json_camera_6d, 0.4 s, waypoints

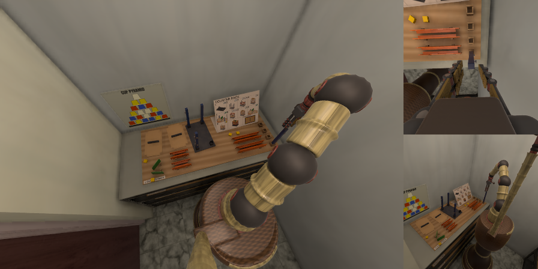R 606 -64 933, -1 53 85, 96 -22 14, 42. Base. Camera 1055, 0 -53 -85
{"arm": {"position": [0.606, -0.064, 0.933], "rotation": [-0.264, -0.819, 0.509, 0.965, -0.221, 0.144], "gripper": 0.042}, "base": [0.000, 0.000, 0.000]}

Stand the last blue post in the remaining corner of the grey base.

{"arm": {"position": [0.610, -0.063, 0.933], "rotation": [-0.265, -0.817, 0.512, 0.964, -0.225, 0.140], "gripper": 0.042}, "base": [0.000, 0.000, 0.000]}
